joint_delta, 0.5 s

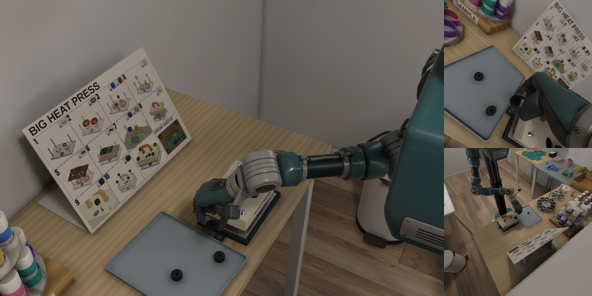R joints 9 24 -40 107 -1 -69 42, 473 -57 86, 2 0 -100, 100 7 2, 11, tips 15 28 124, 15 64 125, 7 44 63, -10 42 57, -22 41 51. Torso joints 843. Base. Camera 72 631 1024, 35 -66 -66, -88 -47 -1

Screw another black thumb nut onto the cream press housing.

R447666549651638519441489t501513497i501489497m500500500r500502499l500501500 B500500500
